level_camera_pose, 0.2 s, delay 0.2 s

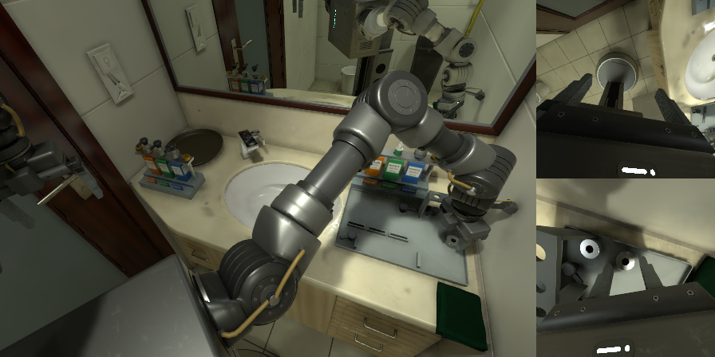R 457 650 376, 20 98 2, 11 0 -99, 46. L -424 347 305, 0 100 0, 84 0 55, 110. Base. Camera 690, -6 71 70, 100 9 0
R614663344520598502511500401046 L394587326500600500584500555110 B500500500

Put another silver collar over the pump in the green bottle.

R615667344520598502511500401046
